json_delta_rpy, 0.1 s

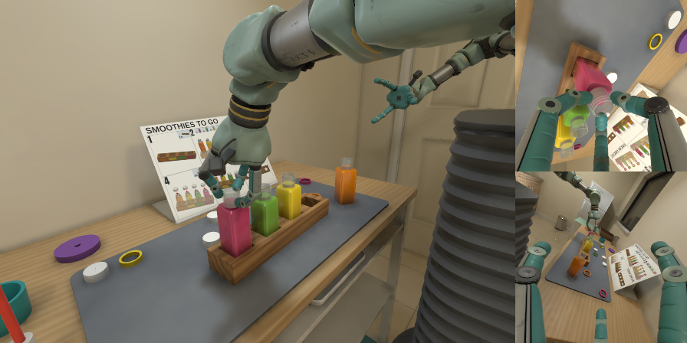R 424 -221 289, 15 98 -8, 99 -15 1, 142, tips 0 -82 147, 71 41 147, -71 41 147. L 486 476 171, 40 -6 -91, 55 81 19, 29, tips 0 23 145, 19 -11 145, -19 -11 145. Base. Camera 168 748 346, 65 -70 -31, -74 -67 -5

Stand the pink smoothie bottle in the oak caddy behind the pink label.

{"left": {"position": {"x": 0.1, "y": 0.1, "z": -2.9}, "grip": 0.10}}
